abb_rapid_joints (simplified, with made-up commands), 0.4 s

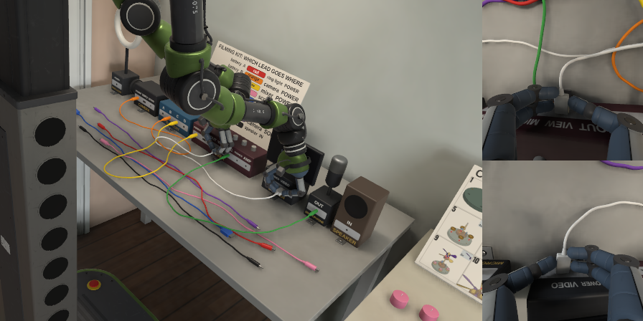R joints 11 3 73 -31 -67 -103, 456 -330 33, -5 15 -99, -20 97 16, 15, tips 0 -16 128, 12 15 130, -12 18 132. L joints -39 28 37 -23 -86 -54, 455 -64 32, -11 -16 -98, 13 98 -17, 14, tips 0 16 127, 12 -13 129, -12 -18 132. Torso joints 816. Base. Camera -491 -863 742, 70 51 -50, 66 -73 18
T_ROB_R: MoveAbsJ [11.2,2.7,73.3,-31.4,-67.1,-103.0], v10, fine, tool0;
T_ROB_R: g_MoveTo 15.4;
T_ROB_R: Set_thumb [0.0,-16.3,127.7];
T_ROB_R: Set_index [11.5,14.5,129.7];
T_ROB_R: Set_middle [-11.5,17.8,132.0];
T_ROB_L: MoveAbsJ [-39.2,27.9,36.8,-23.0,-85.7,-54.3], v10, fine, tool0;
T_ROB_L: g_MoveTo 14.3;
T_ROB_L: Set_thumb [0.0,15.6,126.8];
T_ROB_L: Set_index [11.5,-13.1,129.4];
T_ROB_L: Set_middle [-11.5,-18.4,131.9];
Set_torso [815.9];
Set_base [0.0,0.0,0.0];

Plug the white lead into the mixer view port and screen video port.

T_ROB_R: MoveAbsJ [11.8,0.3,79.3,-31.0,-70.8,-103.9], v60, fine, tool0;
T_ROB_R: g_MoveTo 9.1;
T_ROB_R: Set_thumb [0.0,-13.7,127.3];
T_ROB_R: Set_index [11.5,13.9,129.6];
T_ROB_R: Set_middle [-11.5,13.6,130.1];
T_ROB_L: MoveAbsJ [-40.3,14.4,63.5,-22.7,-98.7,-57.4], v300, fine, tool0;
T_ROB_L: g_MoveTo 14.7;
T_ROB_L: Set_thumb [0.0,16.8,129.3];
T_ROB_L: Set_index [11.5,-15.6,130.6];
T_ROB_L: Set_middle [-11.5,-15.6,130.9];
Set_base [0.1,0.0,0.0];
